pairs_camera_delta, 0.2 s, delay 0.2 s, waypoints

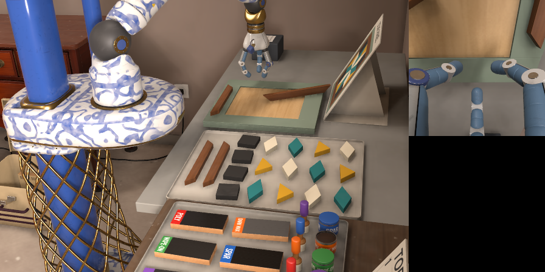R 186 -226 1945, 8 88 47, -69 -30 66, 45, tips 0 -30 146, 26 15 147, -26 16 147. Base. Camera 1594, -7 -88 -46

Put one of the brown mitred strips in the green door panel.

position x=+86 y=+32 z=-71 rotation rx=-1.8 ry=-14.8 rz=-8.5 thumb thumb_x=+0 thumb_y=+0 thumb_z=+0 index index_x=+0 index_y=+0 index_z=+0 middle middle_x=+0 middle_y=+0 middle_z=+0 | base forward=+1 left=+0 turn_left=+0.0
